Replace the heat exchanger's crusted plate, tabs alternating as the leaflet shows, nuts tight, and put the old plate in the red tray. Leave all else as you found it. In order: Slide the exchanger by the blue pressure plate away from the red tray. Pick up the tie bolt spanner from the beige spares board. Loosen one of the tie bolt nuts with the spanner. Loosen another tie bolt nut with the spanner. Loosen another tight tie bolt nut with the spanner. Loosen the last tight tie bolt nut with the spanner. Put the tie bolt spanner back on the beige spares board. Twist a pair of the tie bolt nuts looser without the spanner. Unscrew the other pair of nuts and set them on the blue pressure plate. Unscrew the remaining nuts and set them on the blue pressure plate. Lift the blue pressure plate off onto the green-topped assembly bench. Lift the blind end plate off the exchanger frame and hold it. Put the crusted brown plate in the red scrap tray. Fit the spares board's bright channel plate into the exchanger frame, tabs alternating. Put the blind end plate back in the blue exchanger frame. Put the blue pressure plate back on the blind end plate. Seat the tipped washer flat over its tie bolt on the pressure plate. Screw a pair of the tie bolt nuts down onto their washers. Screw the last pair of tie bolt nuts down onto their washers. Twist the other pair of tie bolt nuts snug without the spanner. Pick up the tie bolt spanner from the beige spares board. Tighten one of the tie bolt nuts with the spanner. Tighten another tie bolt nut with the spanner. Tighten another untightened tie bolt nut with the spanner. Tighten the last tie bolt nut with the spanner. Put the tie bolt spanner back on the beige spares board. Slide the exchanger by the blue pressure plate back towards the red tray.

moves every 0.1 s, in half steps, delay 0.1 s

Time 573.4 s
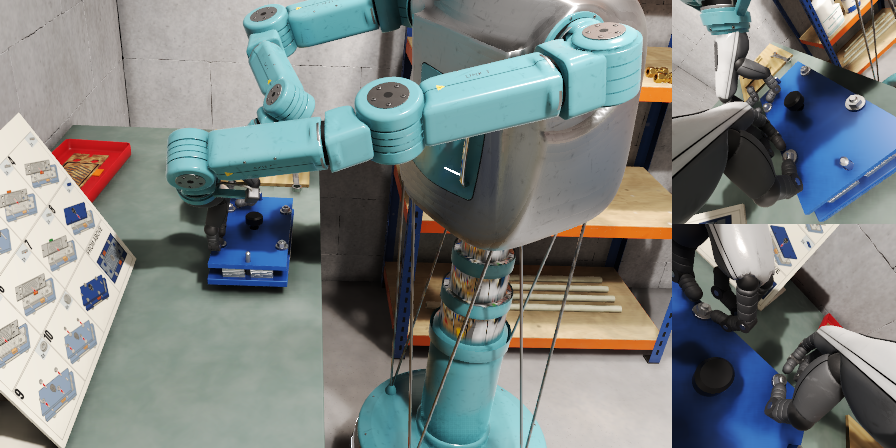C529 R460643519500600500400500492008t518530607i518564608m507544573e472581593 L460643488500600499505499400008t518470607i518437608m506457573e526580459

R500498500500486500500 L501498501501472501500
R500498500500486500500 L501498501500474500500
R500498500500486500500 L500498500500474500500
R500498500500486500500 L500500500501474499500
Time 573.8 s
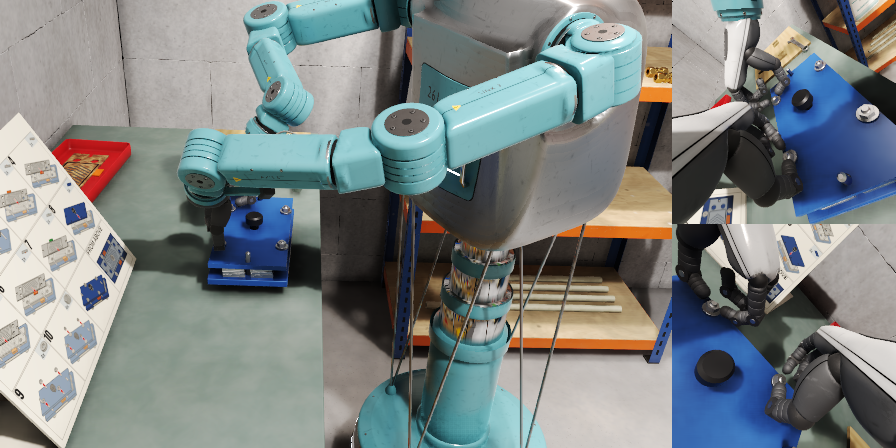C529 R460642519500600500402500482008t518531607i518563608m507544574e472580595 L460642488500600499524499403008t518470607i518437608m506456574e531582448

R500500500500488500500 L500500500500472500500
R500500500500484500500 L499498499500466500500
R500498500500474500500 L500498497500450500500
R499498499499464499500e501480528 L503498497500432500500e527480448
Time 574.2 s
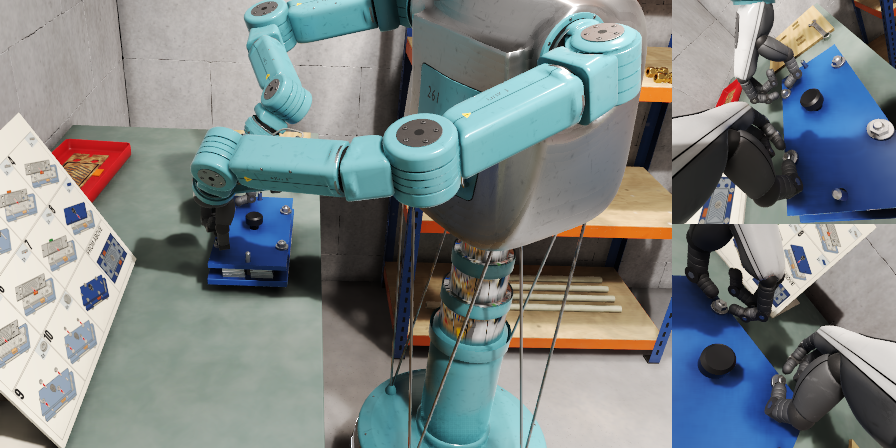C529 R460642519500600500404500471008t518531607i518563608m507544574e472578598 L460642487500600499546499411008t518470607i518437608m506456574e535582441

R497498500500460500500 L503498500501424501500
R497498500500460500500 L503498500503422500500e522500471
R500500500500460500500 L501500501503422500500e521536489
R499500499499460499500 L500500497500418500500
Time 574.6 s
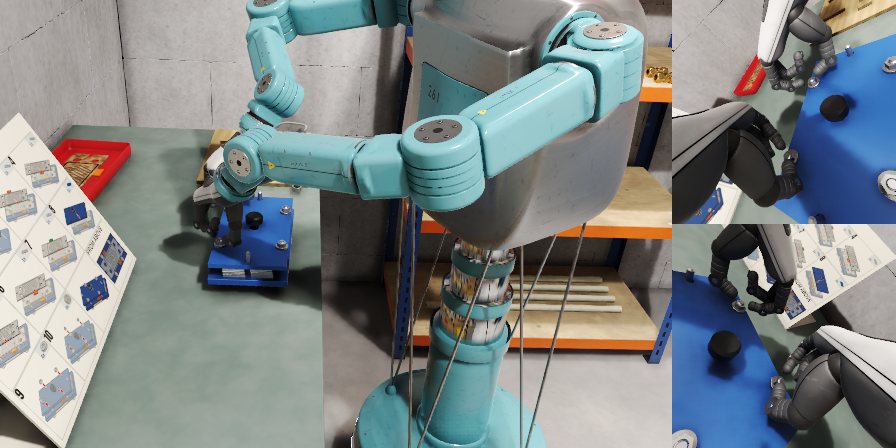C529 R460642519500600500416500445008t518531607i518563608m507544574e472575604 L461642487501600500584499446008t518470607i518437608m506456574e540582434

R500500500499454499500 L499500499500410500500
R500502500500450500500 L499500499499400501500
R500504500500444500500 L500504500499390501500
R499506499500442500500e497468506 L500504500499384501500
